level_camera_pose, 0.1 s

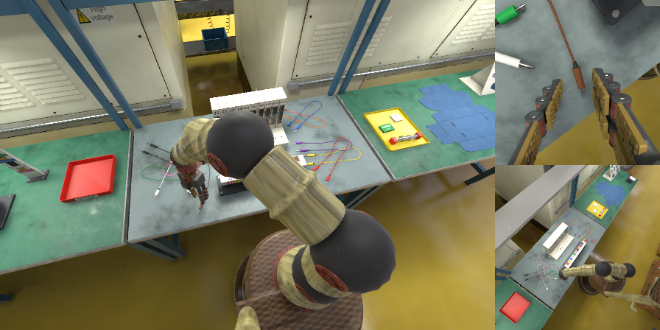R -212 849 350, 2 99 -13, 89 -7 -45, 39. Base. Camera 927, 0 86 52, 100 0 0
R447712338502599487589493455039 B500500500

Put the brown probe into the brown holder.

R447715337502599485595493470039
